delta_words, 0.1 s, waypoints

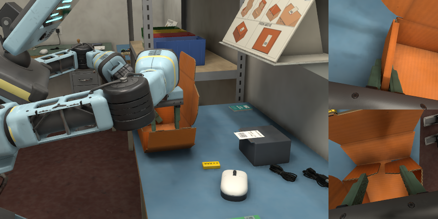R -7 391 973, 2 100 2, -97 3 -23, 64. L -35 448 1198, 54 84 10, 19 -1 -98, 10. Base. Camera 474, -1 32 95, 100 3 0

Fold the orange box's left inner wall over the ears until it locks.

R right 2 down 8 tipnear 1 tipleft 1 open 1 L right 2 down 18 away 2 tipright 1 open 6 B500499500
